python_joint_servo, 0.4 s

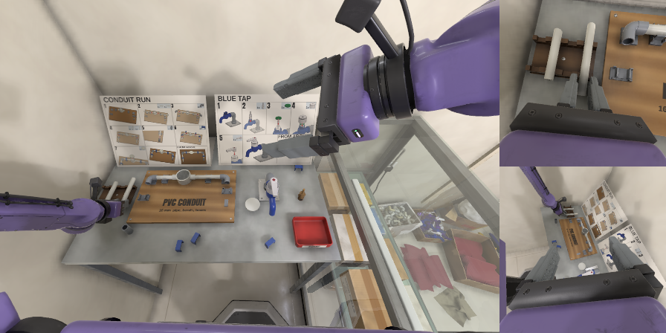R joints 143 61 83 128 111 59 -32, 371 -37 495, 37 73 -58, 91 -17 37, 94. L joints 137 54 -15 110 -15 24 124, 478 494 19, 61 13 -78, 3 -99 -14, 23. Torso joints 828. Base. Camera 126 2 677, 64 2 -77, 2 -100 0
right.servo_j([2.499, 1.059, 1.445, 2.231, 1.936, 1.026, -0.564])
right.gripper.move(0.094)
left.servo_j([2.396, 0.948, -0.264, 1.916, -0.262, 0.419, 2.163])
left.gripper.move(0.023)
torso.move(0.828)
base.move(0.000, 0.000, 0.000)

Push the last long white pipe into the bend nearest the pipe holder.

left.servo_j([2.391, 0.950, -0.260, 1.913, -0.263, 0.419, 2.163])
left.gripper.move(0.007)
